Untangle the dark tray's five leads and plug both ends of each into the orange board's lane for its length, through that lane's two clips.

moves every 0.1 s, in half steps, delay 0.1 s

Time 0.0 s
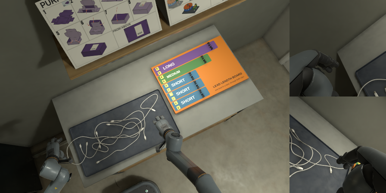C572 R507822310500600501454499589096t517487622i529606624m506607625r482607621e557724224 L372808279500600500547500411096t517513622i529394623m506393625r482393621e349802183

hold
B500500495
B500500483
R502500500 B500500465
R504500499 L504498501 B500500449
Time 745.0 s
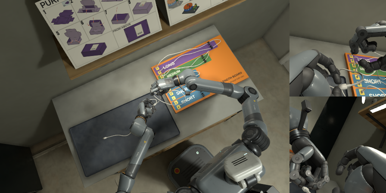C572 R498815361436570468426432498012t517526607i526566608m506544575r487540567e629815354 L495825345568564534558481421000t516466608i525445609m506455564r486457556e461788219

R501504537469498534500t500499501i500501501m500500501r500500501
R500508535472498532500
R493518529480498524500m500500501
R485530521489500514500
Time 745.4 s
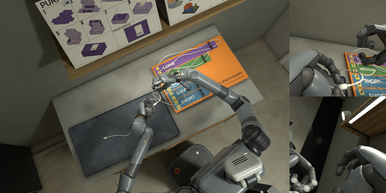C572 R498815369423545454444418513010t517528607i526565608m506544575r487540566e622829345 L495825346568565534558481421000t516466608i525445609m506455564r486457556e461788219

R481534512494500507500
R483534504
R489520502
hold
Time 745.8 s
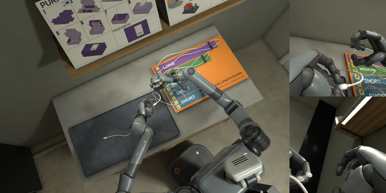C572 R494822372420536452450415518011t517527608i526565609m506544575r487540567e614833341 L495825346568565534558481421000t516466608i525445609m506455564r486457556e461788219

L502500500t504488495i499512492m500500499
hold
hold
hold
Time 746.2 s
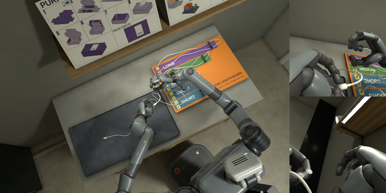C572 R494823372420537452450415518011t517527608i526565609m506544575r487540567e614833341 L495825346568565534558481421000t517466608i525446609m506455563r486457556e461788220

hold
hold
hold
hold
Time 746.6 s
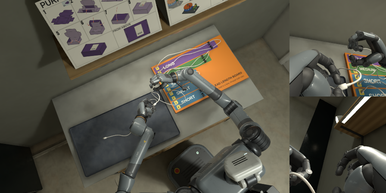C572 R494823372420537452450415518011t517527608i526565609m506544575r487540567e614833341 L495825346568565534558481421000t517467609i525446609m506455563r486457556e461788220

Lt503486492i499509495
hold
Lt501489494i499506498
hold
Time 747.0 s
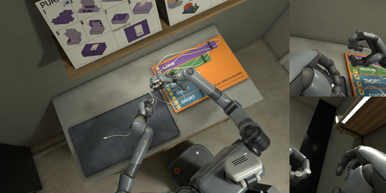C572 R494823372420537452450415518011t517527608i526565609m506544575r487540567e614833341 L495825346568565534558481421000t518462607i524451606m506455563r486457556e461788220

hold
Lt502490496i499508496
hold
Lt503490495
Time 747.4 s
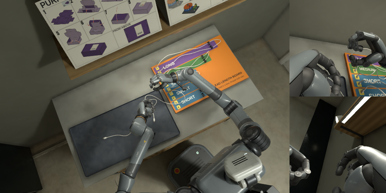C572 R494823372420537452450415518011t517527608i526565609m506544575r487540567e614833341 L495825346568565534558481421000t516461606i524452607m506455563r486457556e461788220

Lt503492496i500506496m500499499r500499499
Lt502497499i500501500m500499497r500499498
Lt501499500i500499501m500499500r500499500
Lt501499499m500501503r500501502
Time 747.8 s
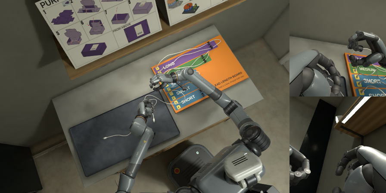C572 R494823372420537452450415518011t517527608i526565609m506544575r487540567e614833341 L495825346568565534558481421000t516460607i524452607m506454562r486457555e461788220

Lt501499499m500502505r500502504
Lm500501505r500502504
Lr500501503
Lm500500502
